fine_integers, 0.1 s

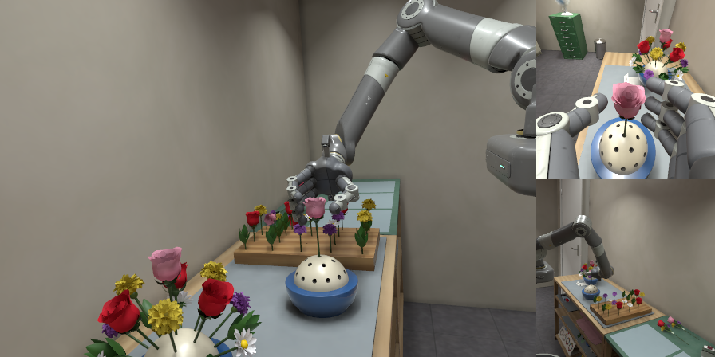R 503 80 231, 1 95 -32, 100 -2 0, 53, tips 0 -38 176, 30 37 178, 0 38 178, -30 36 178. Base. Camera 321 837 426, 35 -92 -16, -94 -34 -9
50347,8046,23105,-14633,-14372,-10417,5287,0,-3812,17558,3034,3659,17794,0,3805,17781,-3034,3595,17765,0,0,0

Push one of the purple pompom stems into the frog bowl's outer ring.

50345,7547,23445,-14633,-14370,-10417,5240,0,-3867,17558,3034,3680,17807,0,3675,17784,-3034,3655,17773,-9,0,-1
